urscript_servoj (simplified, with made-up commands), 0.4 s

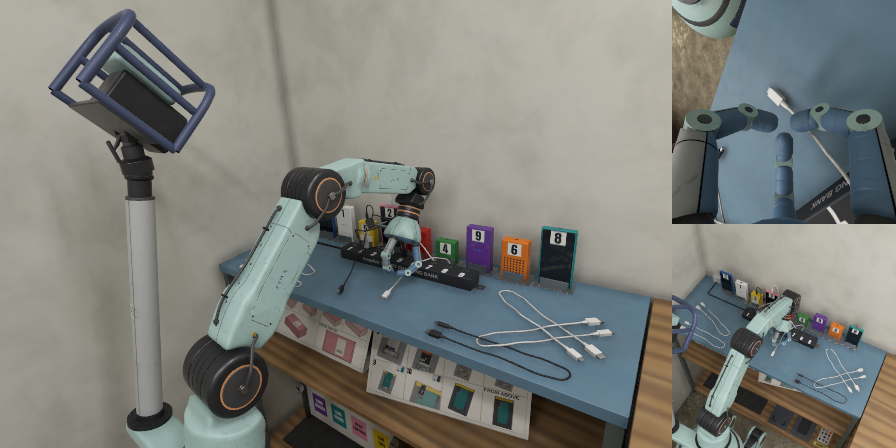R joints 6 25 68 -2 106 -7, 444 -58 46, -53 1 -85, 85 1 -53, 14, tips 0 -15 132, 13 8 133, -13 8 132. Torso joints 69. Base. Camera -294 -567 527, 69 64 -34, 65 -75 -11
servoj([0.1098, 0.4390, 1.1863, -0.0312, 1.8442, -0.1174])
rq_move(229)
set_thumb([0.000, -0.015, 0.132])
set_index([0.013, 0.008, 0.133])
set_middle([-0.013, 0.008, 0.132])
set_torso([0.069])
set_base([0.000, 0.000, 0.0000])

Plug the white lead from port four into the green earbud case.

servoj([0.1022, 0.3393, 1.4081, -0.0474, 1.6481, -0.1571])
set_thumb([0.000, -0.014, 0.132])
set_index([0.013, 0.008, 0.132])
